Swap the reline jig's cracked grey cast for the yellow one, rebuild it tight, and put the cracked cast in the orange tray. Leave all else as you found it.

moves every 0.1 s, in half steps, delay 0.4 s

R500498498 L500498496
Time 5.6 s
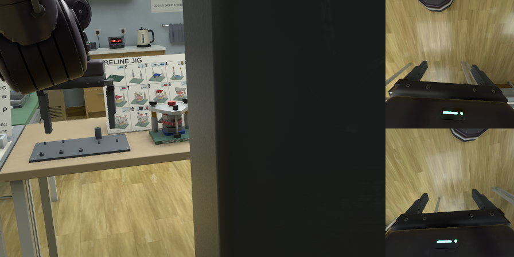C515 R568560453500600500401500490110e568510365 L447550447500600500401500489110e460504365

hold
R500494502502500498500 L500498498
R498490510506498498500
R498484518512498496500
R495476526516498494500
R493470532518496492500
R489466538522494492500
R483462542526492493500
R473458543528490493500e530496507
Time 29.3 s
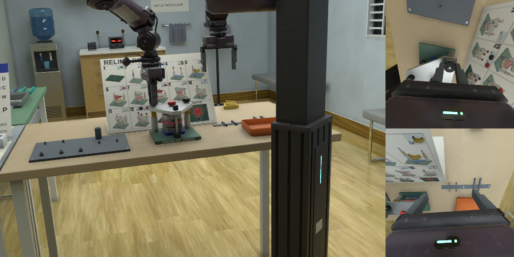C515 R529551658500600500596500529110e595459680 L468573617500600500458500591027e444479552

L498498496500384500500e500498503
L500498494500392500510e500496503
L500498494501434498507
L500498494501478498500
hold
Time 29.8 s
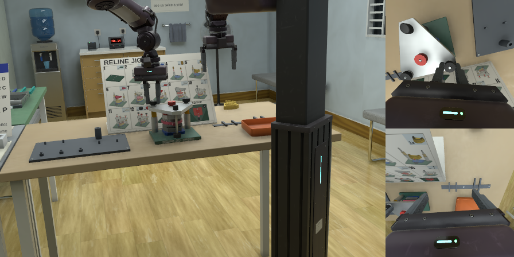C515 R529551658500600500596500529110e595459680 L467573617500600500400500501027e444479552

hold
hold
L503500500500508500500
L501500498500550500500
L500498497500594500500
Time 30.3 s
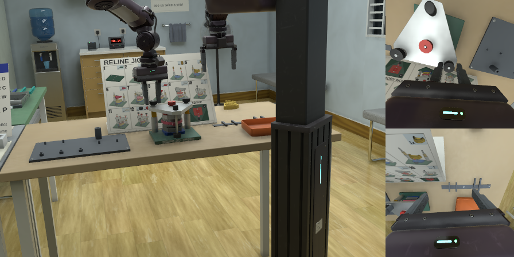C515 R529551658500600500596500529110e595459680 L467573617500600501408500461034e444479551

L501498496500614500500e497466519
L503498497500616500500
L501498498502616501500
L500498497502616501500
L498498496500616500500e503464518
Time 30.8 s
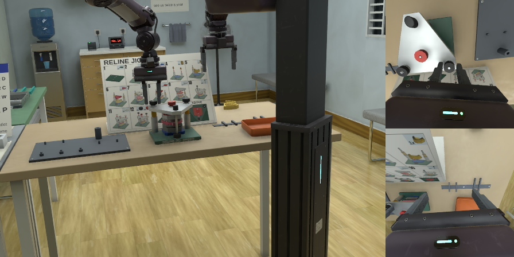C515 R529552658500600500596500529110e595459680 L467573617500600500400500508034e443477552

L500498497500616500500
L501498498500616500500
L501498496500616500500e509466523
L503498497503616500500
L500498497503616500500
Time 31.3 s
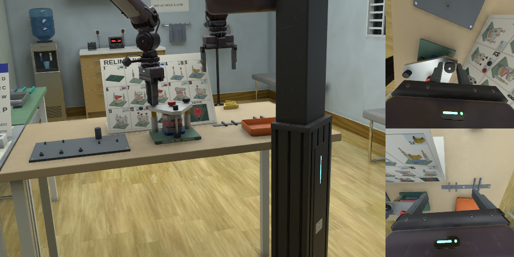C515 R529551658500600500596500529110e595459680 L467573617500600500464500593034e443467557

L500498497500616500500e517462530
L500498497500616500500
L500498497502616501500e513480516
L500498497502616501500e502496504
L501498496500616500500e498508499
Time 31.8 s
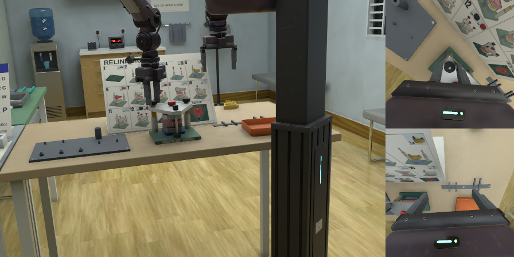C515 R529551658500600500596500529110e595459680 L467573617500600500569499573034e445457562

L500500497500616500500e500502503
L500500497500616500500e505498507
L501498498500616500500e502500504
L503498497500616500500e499502502
L500498497501608498483
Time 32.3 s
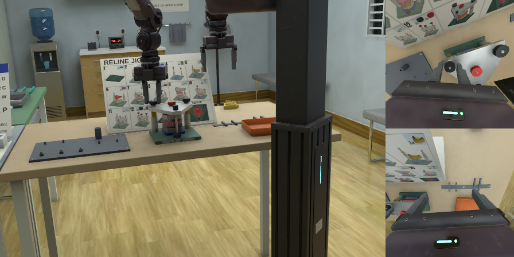C515 R529552658500600500596500529110e595459680 L467573617500600500595500470034e447452565

L500500497501566498500
L501500496500522500500
L500498497
hold
hold
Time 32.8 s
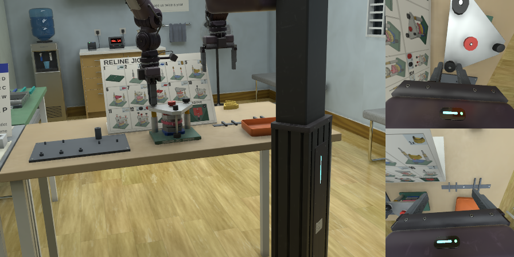C515 R529551658500600500596500529110e595459680 L467573617501600500522500402034e448451566

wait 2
L500498497500450500500e484536479
L500498497500400500500
L500498497500386500500
L500498497500384500500
L500498497500384500500
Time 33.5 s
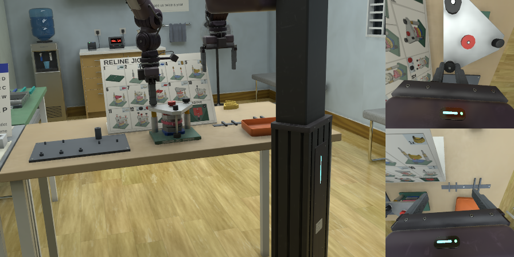C515 R529551658500600500596500529110e595459680 L467573617501600500518500402026e449450567

L500498497500384500500
L500498497500384500500
L500498497500384500500
L500498497500384500500
L500498497500384500500e502524494
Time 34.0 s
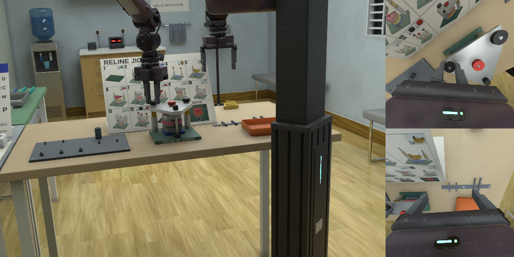C515 R529551658500600500596500529110e595459680 L467573617500600500594500466026e444462559

L500498497500384500500
L500498497500382500500
L500498497500384500500
L500498497500384500500e505524494
L500498497500384500500e504514498
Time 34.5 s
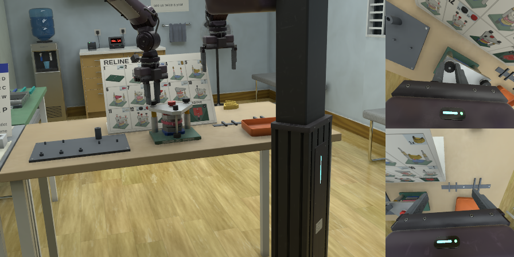C515 R529551658500600500596500529110e595459680 L468573617500600500571500570026e443471555

L498498496500384500500e502500504
L498498496498384499500e502500504
L498498496498384499500e502500504
L500498497500382500500e502498504
L500498497500382500500e502500501
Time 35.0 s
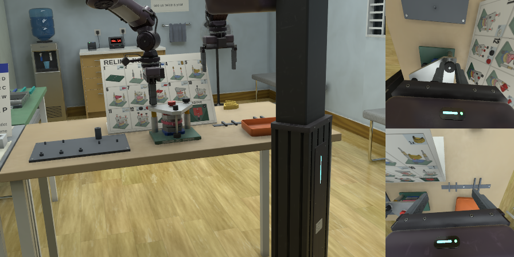C515 R529551658500600500596500529110e595459680 L468573617500600500468500595026e444478552

L500498497500384500500e502498504
L500498497500392500510e502500501
L500498497500434500508
L500498497500478500500
hold
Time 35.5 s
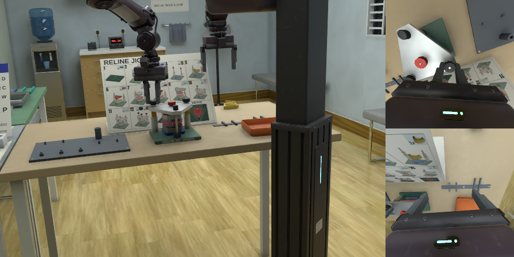C515 R529551658500600500596500529110e595459680 L467573617500600500401500512026e444478552

L501498496501508498500
L503498497501550498500
L503498497500594500500
L501498498500614500500e499468520
L500500497502616501500
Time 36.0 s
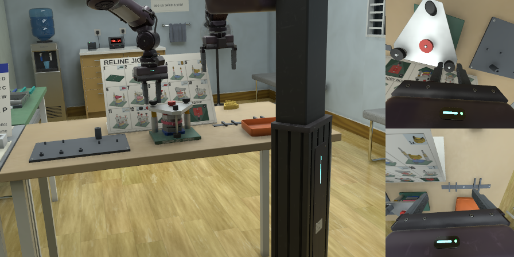C515 R529551658500600500596500529110e595459680 L467572617500600500408500461034e444479552

L500498497502616501500
L501498496500618500500e503468521
L500498497500616500500
L500498497500616500500
L503498497502616501500e506462521
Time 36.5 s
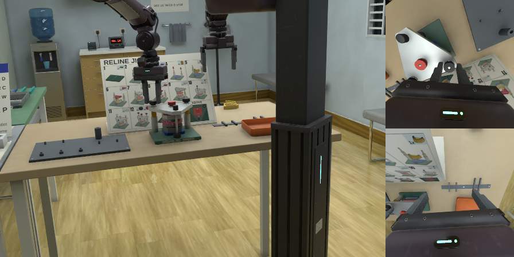C515 R529552658500600500596500529110e595459680 L467573617500600500409500541034e443473554

L501498498503616500500
L500498497500616500500
L500498497500616500500
L500498497500616500500e518462525
L501498496500616500500
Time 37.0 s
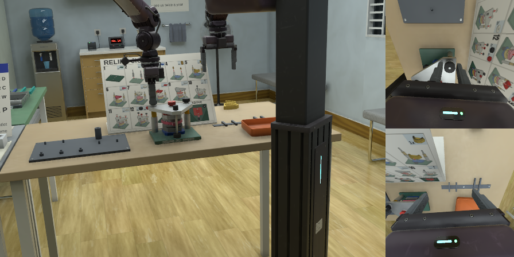C515 R529552658500600500596500529110e595459680 L467573617500600500497500600034e444463559

L503498497503616500500e513476516
L500500497503616500500e502492504
L498498496500616500500e499502502
L500498497500616500500e499504502
L500500497500616500500e500504503
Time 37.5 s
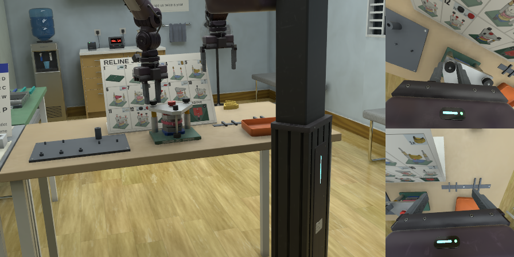C515 R529551658500600500596500529110e595459680 L467572617500600500589500546034e447453565

L500498497502616501500e502502501
L501498498502616501500e500500503
L501498498500608500483
L500498497500566500500
L501500496500524500500
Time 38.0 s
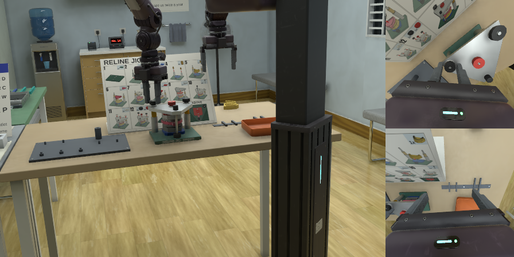C515 R529551658500600500596500529110e595459680 L467572617500600500580500440034e448452565

hold
hold
hold
hold
hold
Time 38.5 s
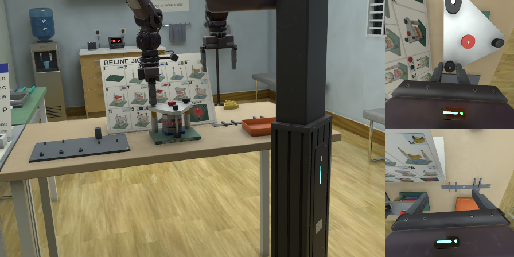C515 R529552658500600500596500529110e595458680 L467572617500600500518500402026e449449567

L500498497500450500500e483538480
L500498497500400500500
L500498497501384498500
L500498497500384500500
L500498497500384500500
L500498497500382500500
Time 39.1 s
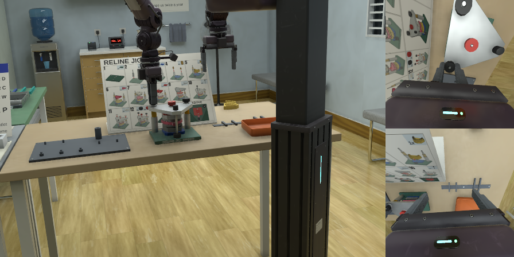C515 R529552658500600500596500529110e595458680 L467572617500600500543500410025e447452565

L500498497500382500500
L500498497500384500500
L500498497500384500500
L500498497500384500500e501520493
L500498497500384500500
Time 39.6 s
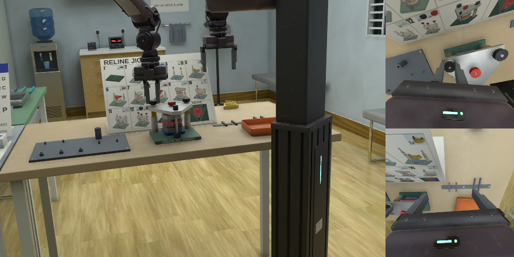C515 R529551658500600500596500529110e595458680 L467572617500600500600500500025e444464558

L500498497500384500500
L500498497500384500500
L500498497500384500500e505524491
L500498497500384500500e504516493
L500498497500384500500e503504500
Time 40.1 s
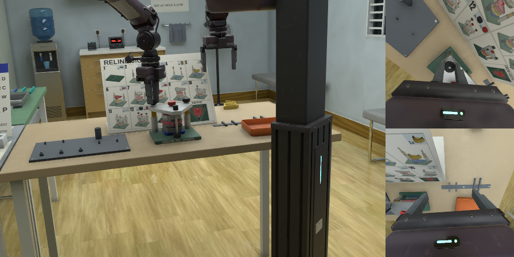C515 R529552658500600500596500529110e595459680 L468572617500600500544500590025e443472554

L498498496500384500500e502502501
L498498496500384500500e500498503
L498498496500382500500e502502501
L500498497500382500500e502500504
L500498497500384500500e502498504
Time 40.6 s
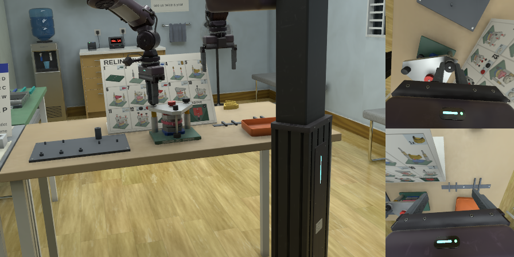C515 R529551658500600500596500529110e595458680 L468572617500600500439500579025e444478552

L500498497500392500510e500498503
L500498497500434500509
L500498497500478500500
hold
hold
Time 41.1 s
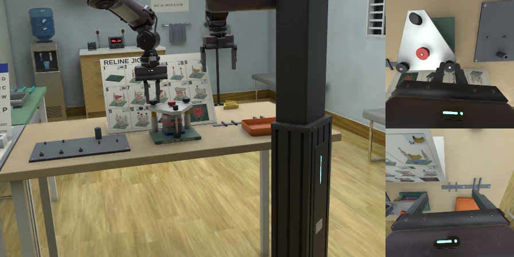C515 R529551658500600500596500529110e595458680 L467572617500600500402500480025e444478552

hold
L501500496500508500500
L503500497500550500500
L503498497501594498500
L501498496501614498500e497468516
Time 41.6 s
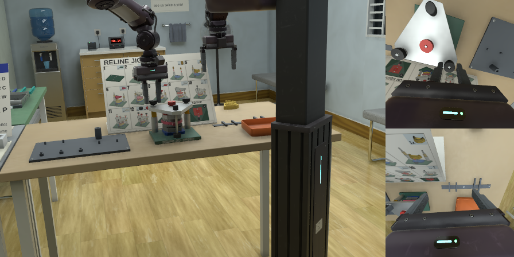C515 R529551658500600500596500529110e595459680 L467572617500600500408500461034e444478552

L500498497502616501500
L501498498502616501500
L501498498500616500500e502466520
L500498497500616500500
L500498497502616501500
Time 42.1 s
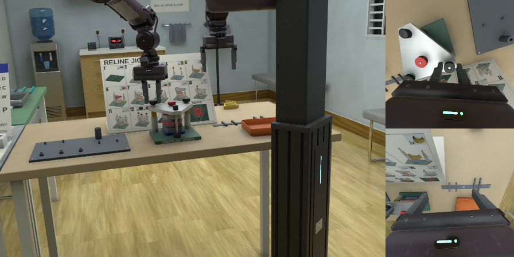C515 R529551658500600500596500529110e595458680 L467572617500600500405500531034e443474553

L500498497502616501500e506462521
L501498496500616500500
L501498496500616500500
L500498497500616500500
L500498497500616500500e517462530
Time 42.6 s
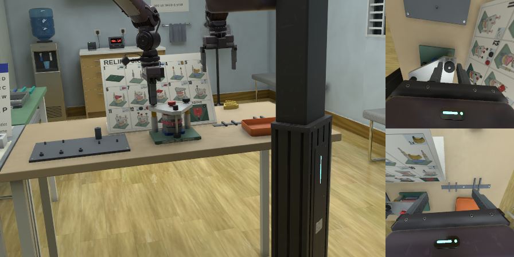C515 R529551658500600500596500529110e595459680 L467572617500600500486500599034e443465558

L500498497500616500500
L500498497501616498500e513478516
Re497502500 L501498496501616498500e502498501
Re499502502 L501498496503616500500e498508499
L500500497502616501500e500502503
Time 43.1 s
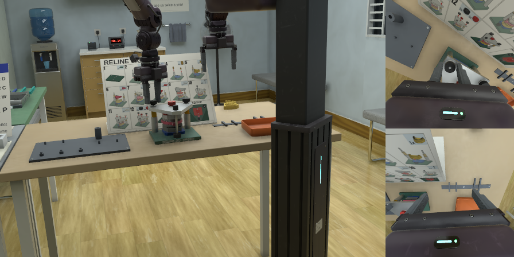C515 R529551658500600500596500529110e595459680 L467572617500600500583500556034e446454564

L500500497502616501500e503498505
L501498498500616500500e503498505
L501498498500616500500e499504502
L500498497500608500483
L500498497500568500500
